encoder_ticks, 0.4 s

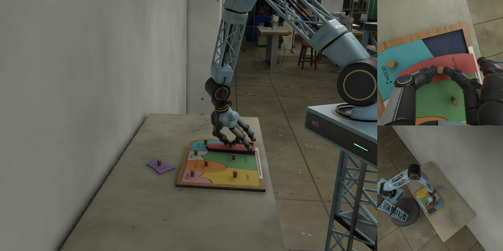R joints 54 44 -3 122 122 -26 42, 261 -502 56, -34 -22 -92, -71 70 10, 11, tips 0 -18 175, 30 95 176, 0 16 177, -30 95 176. Torso joints 580. Camera 941 917 681, -31 -89 -34, -95 32 1
2658,2553,2013,3435,3441,1755,2529,11,0,-18,175,30,95,176,0,16,177,-30,95,176,580

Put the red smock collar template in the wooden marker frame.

2624,2555,1981,3445,3409,1783,2581,0,0,-5,170,30,95,176,0,-4,168,-30,95,176,580
